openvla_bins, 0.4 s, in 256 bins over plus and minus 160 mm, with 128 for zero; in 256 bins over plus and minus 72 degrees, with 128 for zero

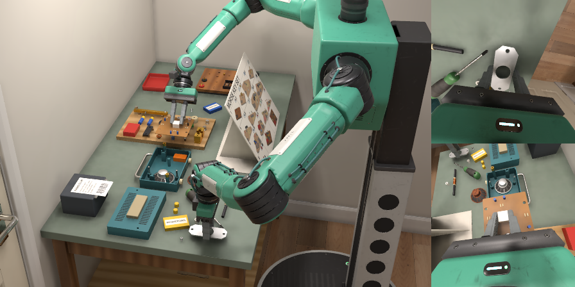R -137 -79 2134, -14 97 -18, -98 -11 17, 23. L -22 259 1810, 0 83 55, -21 54 -82, 45. Base. Camera 1245, 0 -83 -55

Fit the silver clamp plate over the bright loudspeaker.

128 128 128 128 128 128 0 120 75 112 128 128 128 82 128 128 128
